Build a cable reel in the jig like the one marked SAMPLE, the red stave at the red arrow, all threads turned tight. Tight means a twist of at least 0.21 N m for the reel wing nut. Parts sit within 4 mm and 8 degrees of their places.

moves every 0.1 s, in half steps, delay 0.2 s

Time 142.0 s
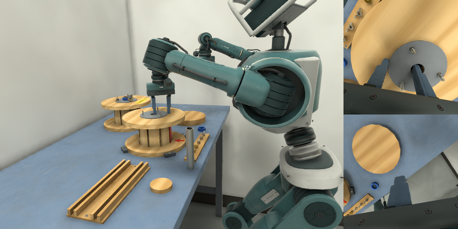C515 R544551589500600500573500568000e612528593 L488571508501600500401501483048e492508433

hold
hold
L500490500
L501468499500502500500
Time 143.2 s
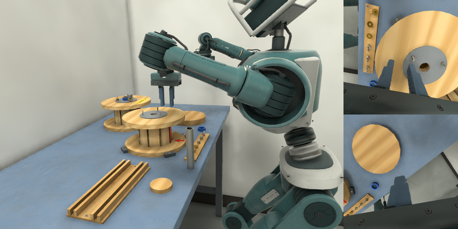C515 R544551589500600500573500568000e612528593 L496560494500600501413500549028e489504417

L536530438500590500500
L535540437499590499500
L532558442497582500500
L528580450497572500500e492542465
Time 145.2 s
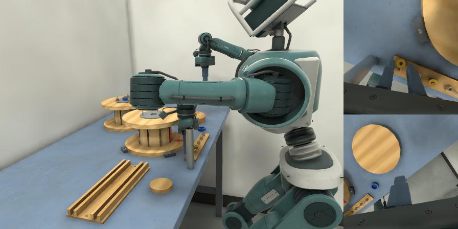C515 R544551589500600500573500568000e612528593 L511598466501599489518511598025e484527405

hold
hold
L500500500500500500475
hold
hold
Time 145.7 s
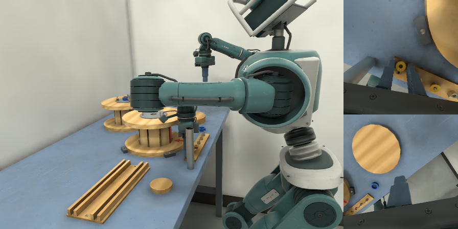C515 R544551589500600500573500568000e612528593 L511600466501599488517512598025e483528405

hold
hold
hold
L500478500
L500458500
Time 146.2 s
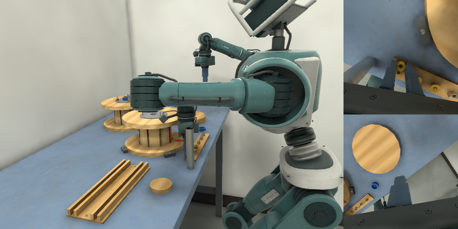C515 R544551589500600500573500568000e612528593 L511600466501599488517512598018e483528405

L499458504e503470500
L495464509500500503500
L492458514500500506500
L491446519500500506500
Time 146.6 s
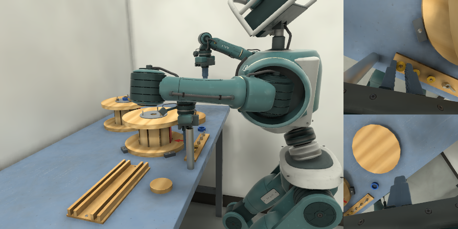C515 R544551589500600500573500568000e612527593 L511592467500599488517512598018e484522405

L488426524502500507500
L483410533502500510500
L475410547503500514500
L465422563503502517500
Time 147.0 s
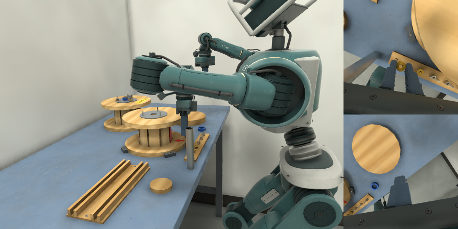C515 R544551589500600500573500568000e612527593 L508576473494599489517512598018e486514408

L457442578504502523500
L450462588505502527500e524464574
L445474594505502530500
L444478595507502531500
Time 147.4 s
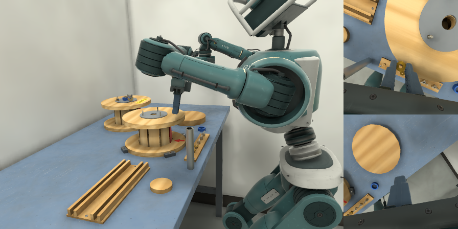C515 R544551589500600500573500568000e612528593 L499563489479597492516512598018e490505421

L445486597507502531500
L448492591507502528500
L458500571506502522500
L470508549503502517500
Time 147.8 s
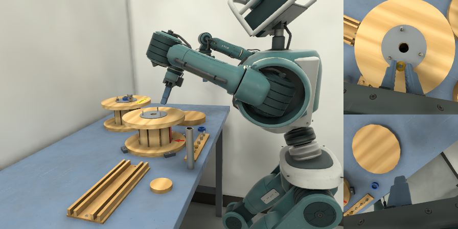C515 R544551589500600500573500568000e612528593 L486559512456590496514511598018e496503438

L485520525
L495530509502500504500
L499522501
hold
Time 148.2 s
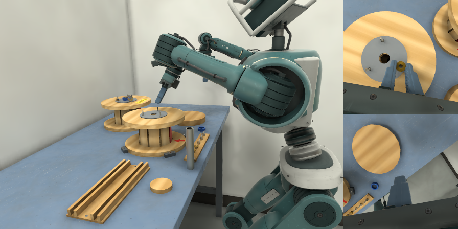C515 R544551589500600500573500568000e612528593 L483563517451587498514511598018e498505444

hold
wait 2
L500500497
hold
hold
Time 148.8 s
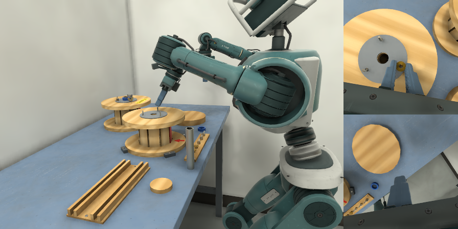C515 R544551589500600500573500568000e612528593 L483564517451587498514510598018e498505444

hold
L497508500
L496514502
L496514502
L499512501
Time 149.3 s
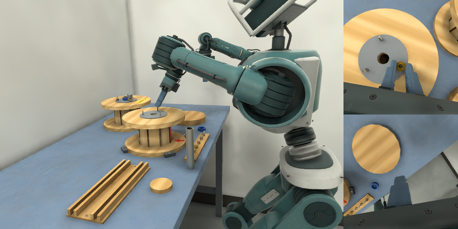C515 R544551589500600500573500568000e612528593 L482566517451587498514511598018e497506444

L501514501
L500520500
hold
hold
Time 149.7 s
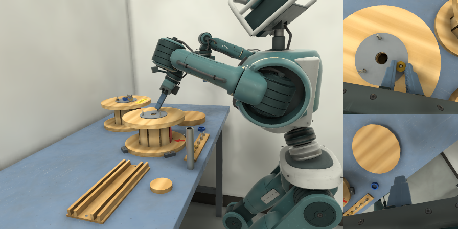C515 R544551589500600500573500568000e612528593 L483569517451587498514511598018e497508445

hold
L500500500500500500510
L500500500500500500508
hold
hold
